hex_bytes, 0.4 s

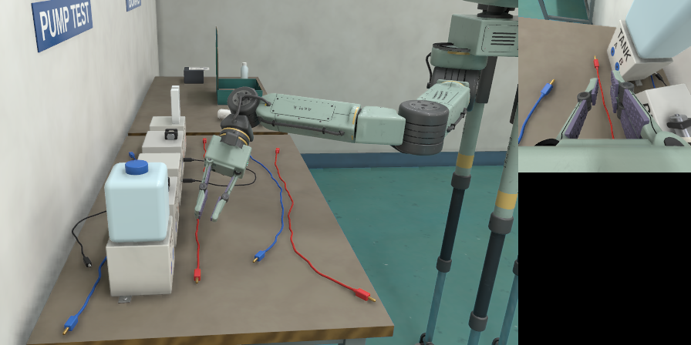R -89 421 871, -27 65 -71, -96 -27 12, 20. Base. Camera 512, 1 36 93, 100 -2 0

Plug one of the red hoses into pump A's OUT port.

913780A3A9769B2634D4D800800800
